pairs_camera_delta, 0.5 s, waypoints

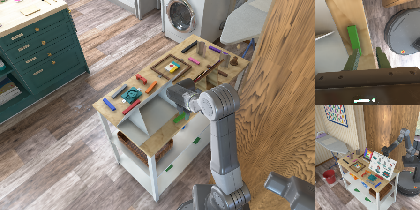R 147 57 1282, 4 64 77, 61 59 -52, 38. Base. Camera 1949, -4 -63 -78

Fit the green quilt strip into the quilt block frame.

position x=-15 y=-17 z=+32 rotation rx=-0.1 ry=-2.1 rz=-2.5 | base forward=+0 left=+0 turn_left=+0.0
